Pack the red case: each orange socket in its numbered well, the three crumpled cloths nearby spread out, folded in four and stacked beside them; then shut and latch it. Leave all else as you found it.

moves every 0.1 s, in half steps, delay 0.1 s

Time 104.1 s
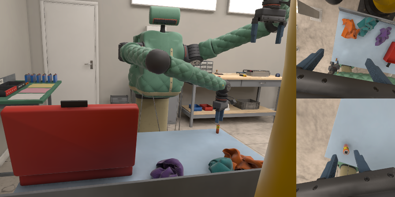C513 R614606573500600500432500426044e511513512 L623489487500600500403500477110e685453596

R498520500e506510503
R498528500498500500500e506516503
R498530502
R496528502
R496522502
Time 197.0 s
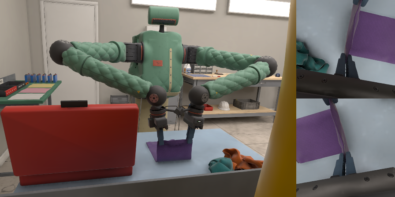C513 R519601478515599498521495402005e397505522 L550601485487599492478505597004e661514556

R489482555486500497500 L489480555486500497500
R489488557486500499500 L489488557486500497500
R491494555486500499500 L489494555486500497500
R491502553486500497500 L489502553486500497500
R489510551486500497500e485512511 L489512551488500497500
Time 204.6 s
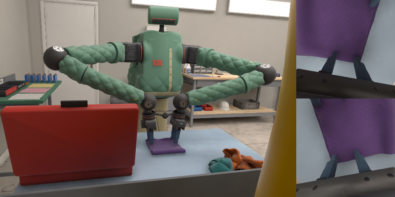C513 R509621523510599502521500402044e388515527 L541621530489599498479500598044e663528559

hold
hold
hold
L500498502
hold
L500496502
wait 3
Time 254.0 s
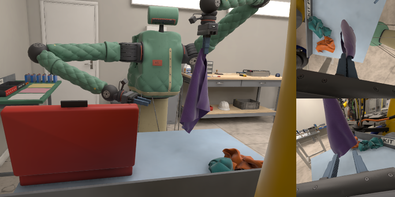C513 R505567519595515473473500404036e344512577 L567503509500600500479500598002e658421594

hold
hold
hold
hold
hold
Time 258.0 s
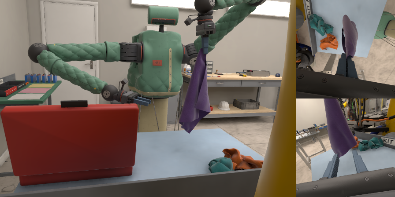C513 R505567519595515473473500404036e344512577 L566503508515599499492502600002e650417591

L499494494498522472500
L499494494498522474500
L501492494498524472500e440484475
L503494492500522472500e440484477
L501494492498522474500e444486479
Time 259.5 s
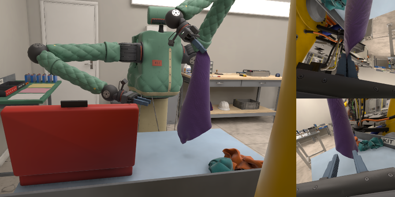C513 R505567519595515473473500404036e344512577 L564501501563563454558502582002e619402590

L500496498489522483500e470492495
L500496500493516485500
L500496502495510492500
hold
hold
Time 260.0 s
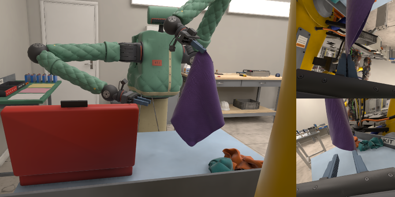C513 R505567519595515473473500404036e344512577 L564501500562553443568500574002e616399592

hold
hold
hold
R504498504
hold
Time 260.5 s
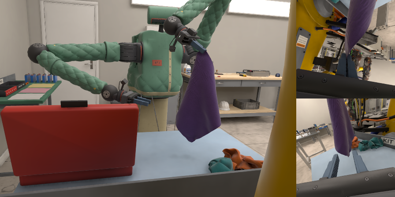C513 R505567519595515473473500404036e344512577 L564501500562553443567500574002e616399592

L502496502
hold
hold
hold
hold
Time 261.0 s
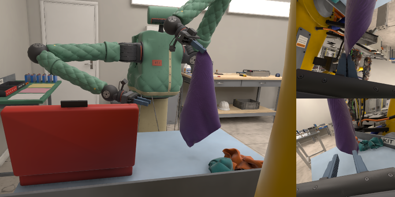C513 R505567519595515473473500404036e344512577 L564501500562553443567500574002e616399592

hold
hold
hold
hold
hold
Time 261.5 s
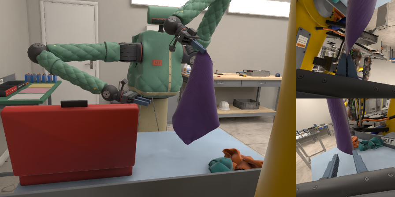C513 R505567519595515473473500404036e344512577 L564501500562553443567500574002e616399592

hold
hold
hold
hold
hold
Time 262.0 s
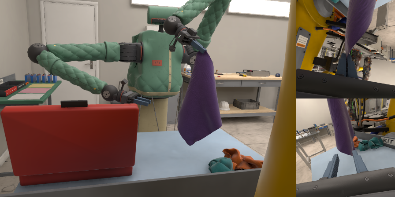C513 R505567519595515473473500404036e344512577 L564501500562553443567500574002e616399592

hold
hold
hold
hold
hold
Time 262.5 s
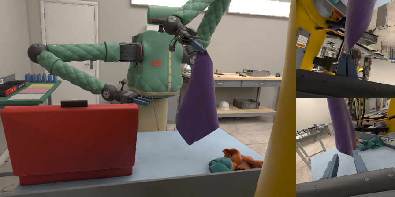C513 R505567519595515473473500404036e344512577 L564501500562553443567500574002e616399592

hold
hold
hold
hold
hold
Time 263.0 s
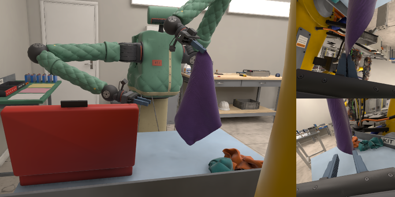C513 R505567519595515473473500404036e344512577 L564501500562553443567500574002e616399592

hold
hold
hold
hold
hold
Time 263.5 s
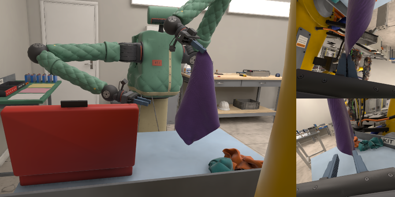C513 R505567519595515473473500404036e344512577 L564501500562553443567500574002e616399592

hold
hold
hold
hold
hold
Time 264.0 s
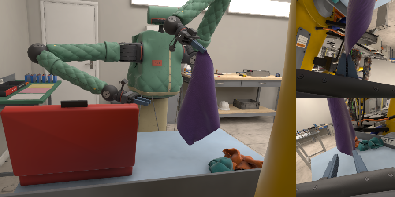C513 R505567519595515473473500404036e344512577 L564501500562553443567500574002e616399592

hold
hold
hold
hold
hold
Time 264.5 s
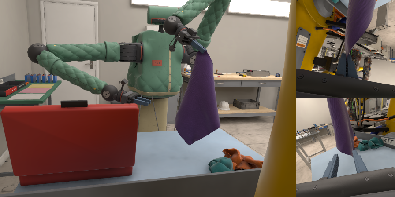C513 R505567519595515473473500404036e344512577 L564501500562553443567500574002e616399592

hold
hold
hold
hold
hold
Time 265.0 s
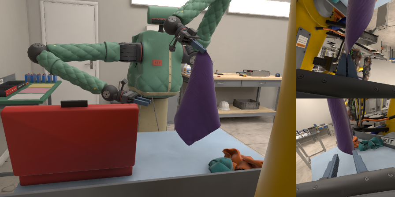C513 R505567519595515473473500404036e344512577 L564501500562553443567500574002e616399592

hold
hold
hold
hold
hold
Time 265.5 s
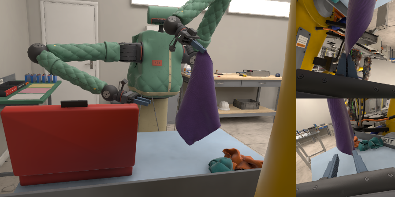C513 R505567519595515473473500404036e344512577 L564501500562553443567500574002e616399592

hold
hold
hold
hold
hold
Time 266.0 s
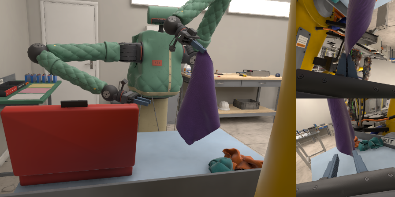C513 R505567519595515473473500404036e344512577 L564501500562553443567500574002e616399592

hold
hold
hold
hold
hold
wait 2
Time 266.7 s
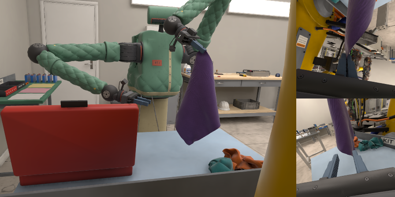C513 R505567519595515473473500404036e344512577 L564501500562553443567500574002e616399592

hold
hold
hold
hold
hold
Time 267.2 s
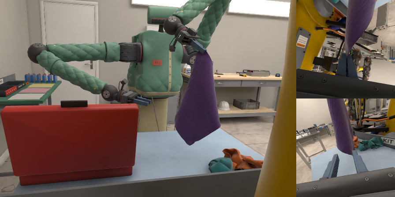C513 R505567519595515473473500404036e344512577 L564501500562553443567500574002e616399592

L502498504500502500500
R504498502
L502496504500504500500
R506498501 L502496504500508500500
R506498501 L504496504500510500500
R506498499498498500500 L504496504500514500500
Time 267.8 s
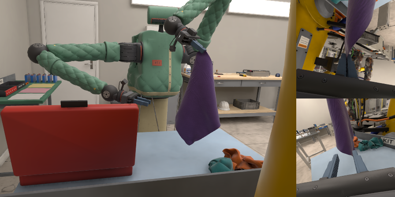C513 R505567518595515473473500404036e345512576 L564501500559553440571500570002e618399593

R506498499 L502498504500516500500
R508498497500498498500 L502498504500520500500e539524487
R508498495500496498500 L501498506500522500500e562538481
R511498493 L503498506500526500500
R509498493500496500500 L503498506500528500500
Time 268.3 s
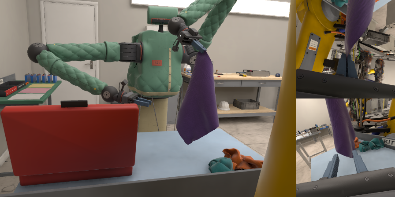C513 R506567517596514476476500403036e346511573 L563501500549553431582500557002e631404594

R507498493 L501496508498530500500
R507498493500496500500 L499496508498532500500
R509498491498496498500 L499496510500534500500
R509498489498496498500 L499498508500534502500
R511500491500496500500e516496473 L501498508500534502500
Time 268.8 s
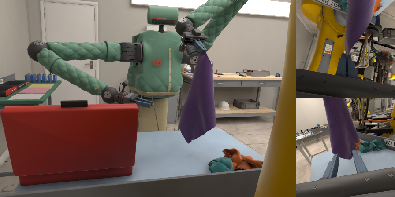C513 R508568513597512479479500402036e349508568 L563501502524553419596500528002e646408600

R511498491500496500500e514498475 L501498508500534500500
R509498489500496500500e516498473 L501496508500532500500
R509498489500496498500 L499496508500532500500
R511498491500496498500 L499498510500534500500
R513498491498496500500 L499498508500534502500
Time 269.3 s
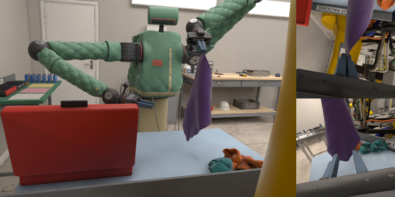C513 R511568510598512483483500401036e352507564 L563501503499553415600499498002e662415607

R513498489498496500500 L501496508500532502500
R513500489500494498500 L501496508500534500500
R513500489 L499496508500534500500e534522519
R513500487500496500500e521500472 L499496508500534502500e520506522
R513498489500496500500e521504472 L499496510500532502500e514502519
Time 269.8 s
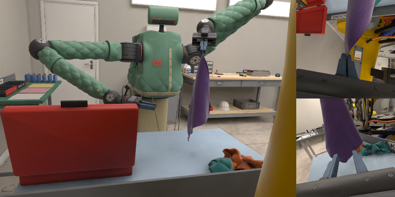C513 R514569506599511487487500401036e356506558 L563501504475553419596500470002e673420615

R513498489500496498500e521504472 L499496510500532500500e513504517
R515498487498496498500e523502470 L499498508500534500500e505498514
R517498489498496500500e525498470 L501498508500534500500e498496504
R517498489500496500500e525498470 L501498510500532500500e475468512
R517500491500496500500e525498472 L501498510500530502500e469472505
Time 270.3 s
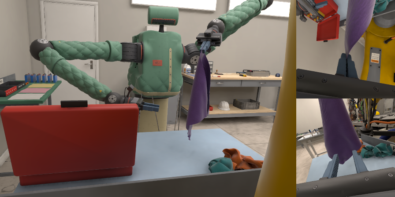C513 R517569502599510491491500400036e360506553 L562501506452553431582500443002e674418622

R512498495 L499496508500524500500e447450505
R510496497 L501496506500518500500
R506496499500500498500 L499494506500514500500
R508498499500498498500 L499496506500514502500e485494487
R512498497 L501498506500516500500e502508482
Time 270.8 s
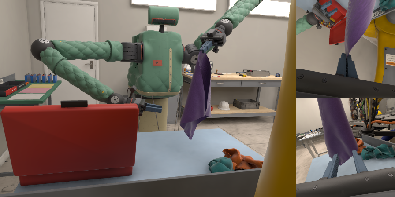C513 R520569501599509493493500400036e363506550 L561500507439553441570500428002e666409625

R518500496500498500500 L505502507500524500500
R522500496500498500500 L503500508500532500500
R522500496500498500500 L501498508500532500500
R520498496500498500500 L499496510500532500500e511526467
R520496496 L497496512500534500500e523540462
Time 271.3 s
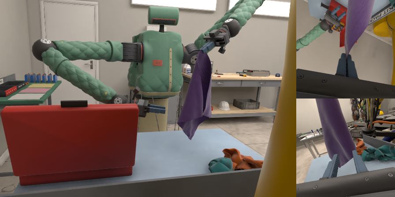C513 R525570499600509495495500400036e367507545 L562501508427553458550500413002e668412622

R522498496498498500500 L501496510500534500500e528548458
R522498498 L503498508500532502500e528550456
R522498498500498500500 L503498508500528502500e526550456
R518498498500498500500 L501496506500526500500e524552458
R516498497500498500500 L501496508500524500500e522550460
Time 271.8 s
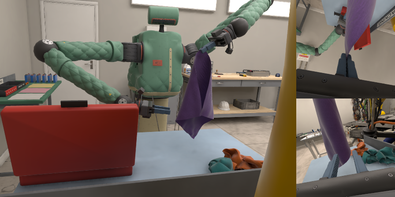C513 R530570497600508497497500400036e372507541 L561501509418553481523500403002e676424615

R512498499 L501496508500520502500e515544461
R512496501 L501496506500516502500e513536467
R510498501500498500500 L499496506500514500500e509534467
R508498501 L501498506500512500500
R506498501 L502498504500508500500e506528474
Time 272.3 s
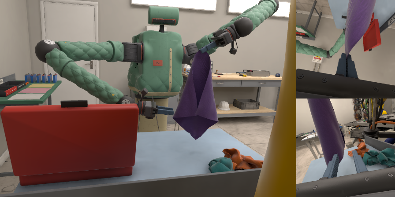C513 R533570496600508499499500400036e374507538 L561500510415553494507500400002e680431611

R504498502 L502498504e508528477
L502496504500502500500
hold
hold
hold
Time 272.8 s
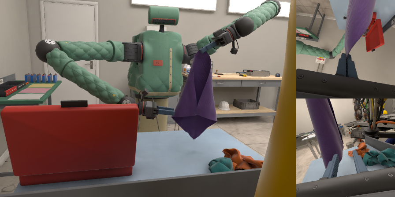C513 R534570496600508499499500400036e374507538 L561501510415553497504501400002e681434610

hold
hold
hold
hold
hold
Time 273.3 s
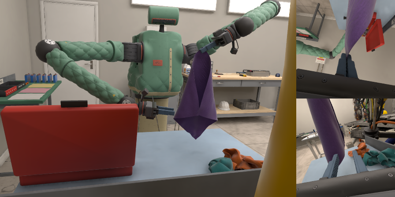C513 R534570496600508499499500400036e374507538 L561501510415553497504501400002e681434610

hold
R500498502
hold
hold
hold
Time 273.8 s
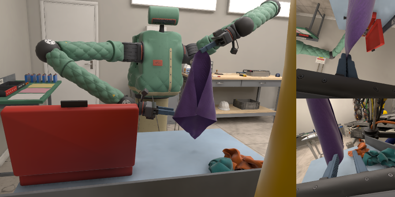C513 R534570496600508499499500400036e374507538 L561501510415553497504501400002e681434610

hold
hold
hold
hold
hold
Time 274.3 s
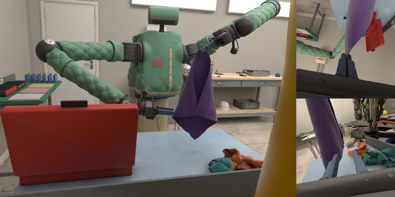C513 R534570496600508499499500400036e374507538 L561501510415553497504501400002e681434610

hold
hold
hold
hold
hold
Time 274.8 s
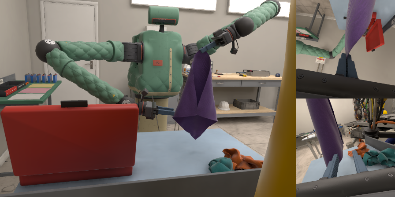C513 R534570496600508499499500400036e374507538 L561501510415553497504501400002e681434610

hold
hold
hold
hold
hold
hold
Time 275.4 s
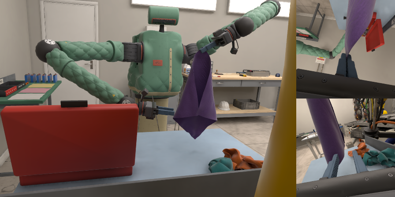C513 R534570496600508499499500400036e374507538 L561501510415553497504501400002e681434610

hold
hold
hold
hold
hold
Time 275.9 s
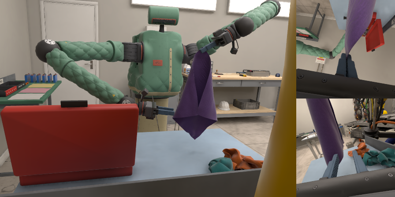C513 R534570496600508499499500400036e374507538 L561501510415553497504501400002e681434610

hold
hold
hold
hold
R504492500500496500500
R506488499500492500500
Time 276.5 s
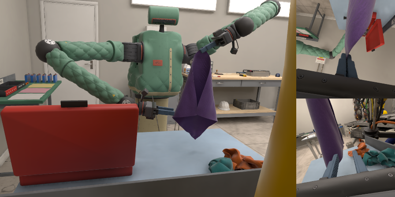C513 R534570496600508500500500400036e375506537 L561501510415553497504501400002e681434610

R510482495500486498500
R515476491500478498500
R517470487500472498500e558458457
R519466486500468498500e558472459
R517464485500468498500e560488459
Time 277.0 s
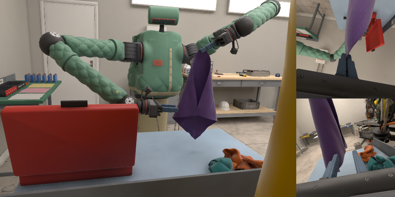C513 R537564492598506521521500402036e385497530 L561501510415553497504501400002e681434610

R517464485500468498500e558496461
R519464490500466498500e564492459
R523468494500466498500
R529466494500468498500
R530468499500468498500
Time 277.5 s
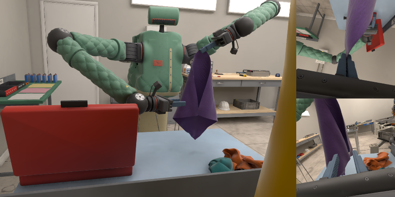C513 R543555489587504550550500413036e400492521 L561501510415553497504501400002e681434610

R528470500500470498500
R524474502500476498500
R518480502500482498500
R510486503500488500500
hold
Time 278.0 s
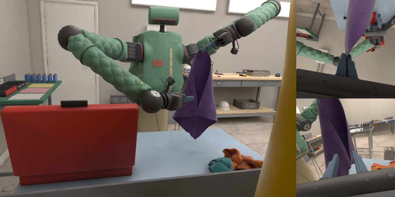C513 R549550488574503567567500426036e413490515 L562501510415553497504501400002e681434610

hold
hold
hold
hold
R498498502
hold
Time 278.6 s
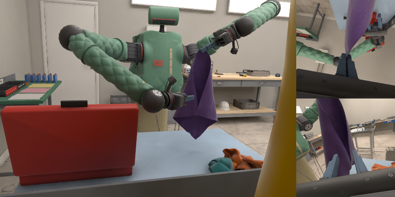C513 R548550488574503567567500426036e413490515 L562501510415553497504501400002e681434610

hold
R500496502
hold
hold
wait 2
R507492507502500498492e523504490
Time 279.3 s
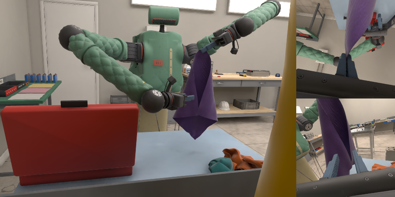C513 R548550488574503567567500426036e413490515 L562501510415553497504501400002e681434610

R517486512e525500490
R529480517500502500500
R540474520500504498494
R546470522502502498500
R544472524502502498500
